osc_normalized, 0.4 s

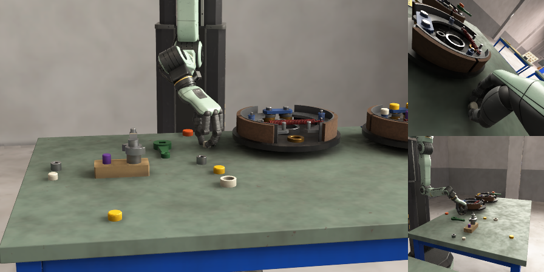R 443 91 842, 0 0 -100, 63 78 0, 14, tips 19 38 148, 31 71 150, 8 71 149, -13 49 76. Base. Camera 2291 193 1349, -96 -6 -26, -6 100 0

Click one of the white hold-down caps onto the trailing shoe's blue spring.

[-0.001, 0.000, 0.108, 0.000, 0.000, 0.000, 1.00, 0.003, 0.015, -0.002, 0.001, -0.010, -0.005, 0.002, -0.011, -0.006, 0.000, 0.007, -0.027, 0.000, 0.000, 0.000]
